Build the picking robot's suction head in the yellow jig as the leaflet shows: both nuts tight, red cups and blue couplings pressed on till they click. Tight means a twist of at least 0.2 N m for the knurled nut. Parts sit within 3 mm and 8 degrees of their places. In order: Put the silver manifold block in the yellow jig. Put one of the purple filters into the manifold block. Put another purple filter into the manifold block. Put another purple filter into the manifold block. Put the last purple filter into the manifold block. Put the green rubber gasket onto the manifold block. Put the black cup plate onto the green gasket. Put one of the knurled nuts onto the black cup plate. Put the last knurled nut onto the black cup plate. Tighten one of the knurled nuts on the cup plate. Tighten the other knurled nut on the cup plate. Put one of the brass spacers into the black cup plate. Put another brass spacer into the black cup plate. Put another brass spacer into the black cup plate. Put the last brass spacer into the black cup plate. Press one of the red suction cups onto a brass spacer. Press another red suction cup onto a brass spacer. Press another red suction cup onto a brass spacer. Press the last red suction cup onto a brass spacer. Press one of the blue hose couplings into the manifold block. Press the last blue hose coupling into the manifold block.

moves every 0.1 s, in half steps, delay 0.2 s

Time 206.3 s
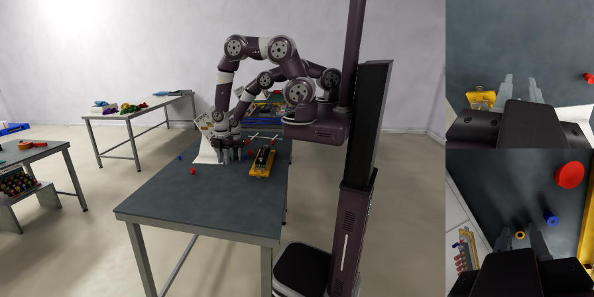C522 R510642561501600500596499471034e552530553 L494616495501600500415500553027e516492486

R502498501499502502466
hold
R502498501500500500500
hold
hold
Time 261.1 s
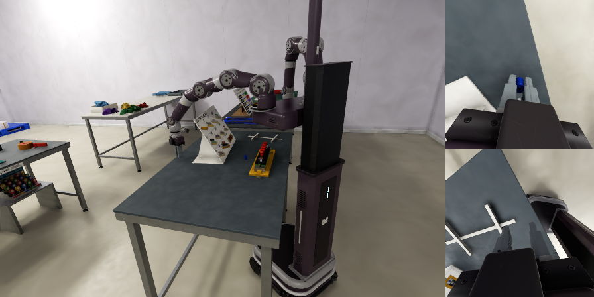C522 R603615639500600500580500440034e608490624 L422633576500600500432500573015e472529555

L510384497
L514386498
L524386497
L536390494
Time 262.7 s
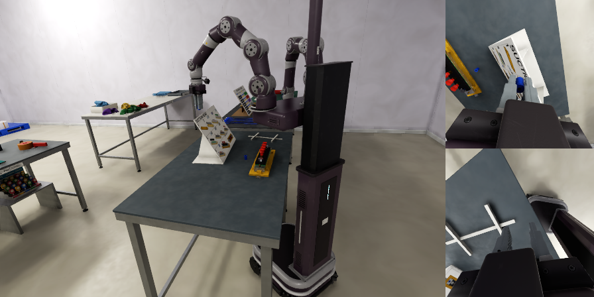C522 R603615639500600500580500440034e608490625 L466568575499600499432500573015e513468546

L567584530
L562588532
L562590532
L561590530
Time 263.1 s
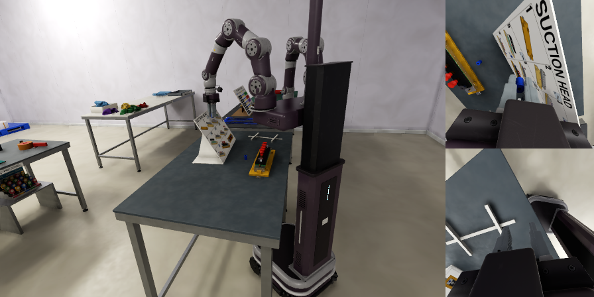C522 R603615639500600500580500440034e608490625 L482584582500600499432501573015e514473554

L561590530
L559590530
L555582530
L550574527
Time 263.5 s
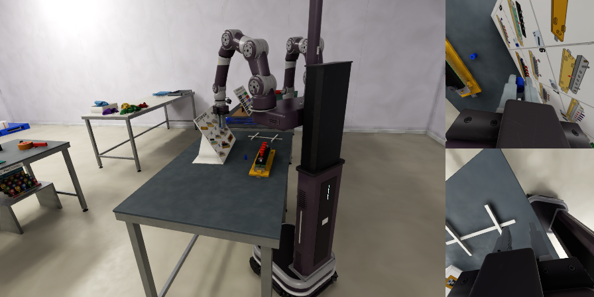C522 R603615639500600500580500440034e608490624 L494603588500600499432501573015e513485566

L539554518
L524532510
L511516503
L504504501
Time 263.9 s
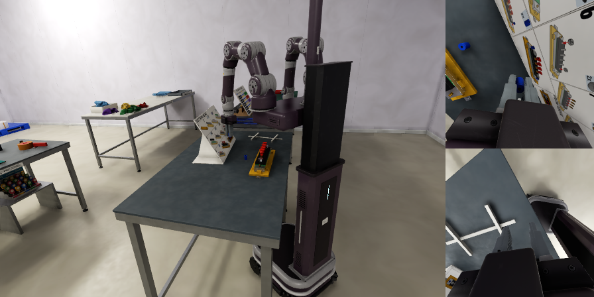C522 R603616639500600500580500440034e608490624 L503617593500600499432501573015e515494575

hold
hold
hold
hold
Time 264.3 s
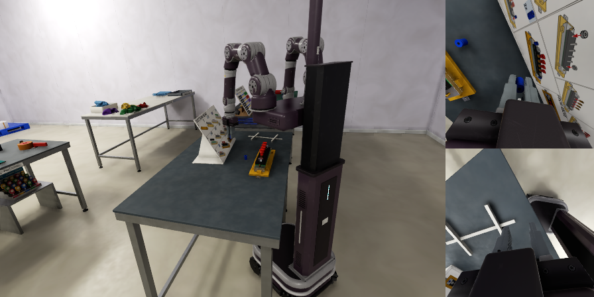C522 R603616639500600500580500440034e608490624 L504618594500600500432500573015e515494575

hold
L499500496
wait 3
B498499503
B491497513
B481494527
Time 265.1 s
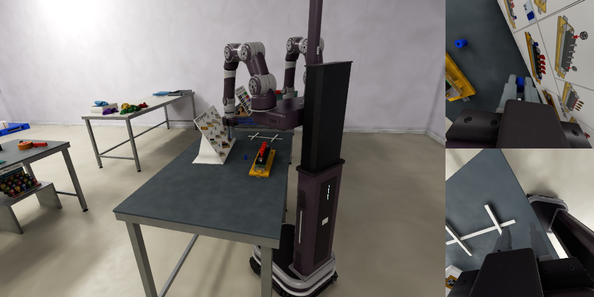C522 R603616639500600500580500440034e608490624 L504619594500600500432500573015e515495575

B471490541
B462487554
B455484564
B451482570
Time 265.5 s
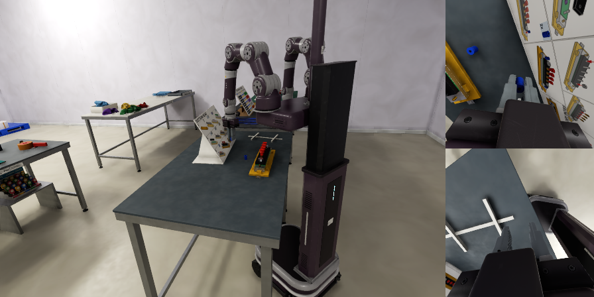C522 R601616634500600500585500447034e608490618 L506619580500600500426501567015e521494558

B448481574
B448481575
B450481573
B454482567
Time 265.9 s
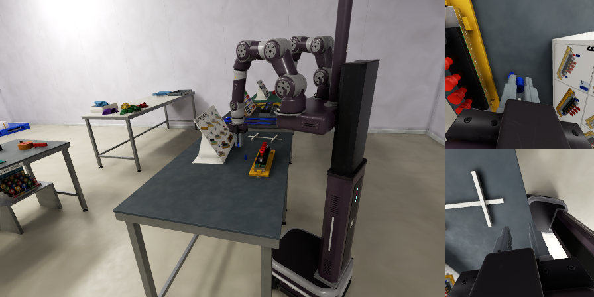C522 R599615621500600500594500466034e609490607 L518618548500600500413500550015e536495530

B459485559
B467489547
B476492534
B487496519
